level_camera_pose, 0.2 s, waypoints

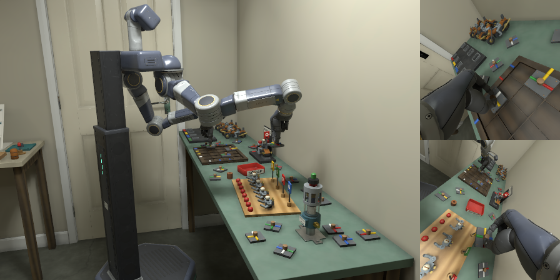R 259 353 1333, 0 100 0, -10 0 100, 3, tips 15 34 124, 16 58 125, 7 44 65, -10 42 58, -22 42 52. L -9 518 1923, 2 100 -2, -9 -2 -100, 2, tips 15 -33 125, 16 -57 126, 7 -45 64, -10 -42 58, -22 -41 52. Base. Camera 566, -1 25 97, 100 2 0
R565588583500600500490500600003t500500500i500500500m500500500r500500500l500500500 L498629731502600498491498400002t500500500i500500500m500500500r500500500l500500500 B500500500

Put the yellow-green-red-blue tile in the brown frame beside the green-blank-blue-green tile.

R565588583500600500490500600000t501506498i501494498m500500501 L498631731500600496491497400000t501492498i501508497l500501500
